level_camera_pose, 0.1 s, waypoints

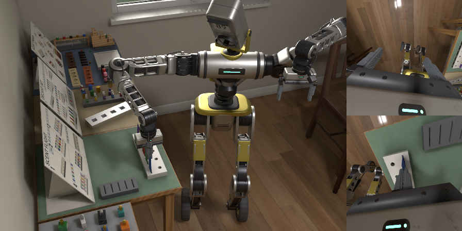R -99 1108 1196, 0 100 0, -95 0 -31, 0. L 482 824 1231, 0 100 0, -100 0 2, 110. Base. Camera 2015, 0 60 80, 100 0 0
R475777549500600500405500469000 L620706558500600500400500502110 B500500500

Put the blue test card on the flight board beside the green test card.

R475778549500600500405500469000 L621706558
